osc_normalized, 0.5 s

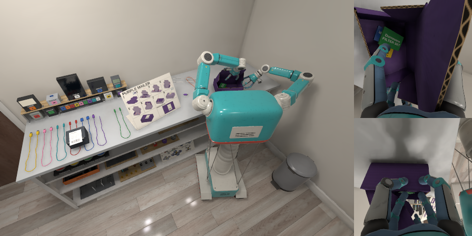R 472 -194 74, 5 62 -78, -71 57 41, 34, tips 0 -23 123, 25 0 123, 0 25 123, -24 0 123. L 495 -59 177, 62 0 -78, 55 70 45, 121, tips 0 73 123, 65 0 125, 0 -62 125, -73 0 123. Base. Camera -757 461 973, 68 -3 -73, -4 -100 0

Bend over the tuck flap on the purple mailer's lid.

[0.000, 0.000, 0.000, 0.000, 0.000, 0.000, 0.69, 0.000, 0.000, 0.000, 0.000, 0.000, 0.000, 0.000, 0.000, 0.000, 0.000, 0.000, 0.000, 0.000, 0.000, 0.000, 0.000, 0.000, 0.000, -0.38, 0.000, 0.000, 0.000, -0.158, 0.000, -0.014, 0.000, 0.148, -0.010, 0.017, 0.000, 0.005, 0.000, 0.000, 0.000]
